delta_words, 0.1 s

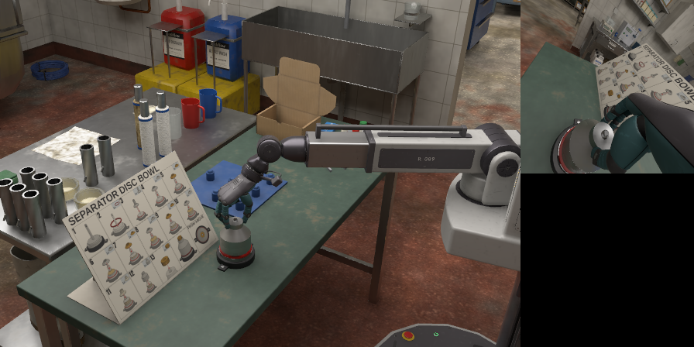R -64 951 1352, -1 100 0, -91 -1 -41, 36, tips 17 17 122, 24 70 123, 6 68 122, -8 29 64, -16 31 56. Base. Camera 1077, 1 51 86, 100 -1 0

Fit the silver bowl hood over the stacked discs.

R left 1 down 3 away 1 tipaway 0 close 15t500518496i499490497m500492497r500500499l501500501 B500500500
